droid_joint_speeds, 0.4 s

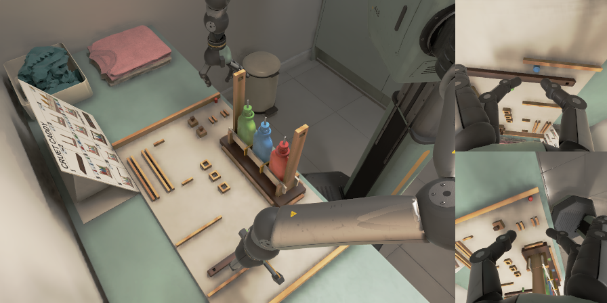R joints 97 32 -119 93 -64 4 -45, 551 -194 155, 1 1 -100, -96 -28 -1, 51, tips 0 -35 145, 23 100 132, 0 34 147, -23 102 129. L joints 88 64 -123 88 -45 9 -32, 504 414 68, 8 -21 -97, 85 53 -5, 32, tips 0 26 145, 23 -101 131, 0 -24 146, -23 -102 129. Torso joints 844. Base. Camera 569 719 949, -3 -60 -80, -100 7 -1

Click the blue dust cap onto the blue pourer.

[0.00, 0.00, 0.00, 0.00, 0.00, 0.00, 0.00, 0.59, 0.000, 0.000, 0.000, 0.000, 0.000, 0.000, 0.000, 0.000, 0.000, 0.000, 0.000, 0.000, -0.01, 0.01, -0.01, 0.00, 0.03, 0.00, -0.03, 0.75, 0.000, 0.000, 0.000, 0.000, 0.000, 0.000, 0.000, 0.000, 0.000, 0.000, 0.000, 0.000, 0.000, 0.000, 0.000, 0.000]
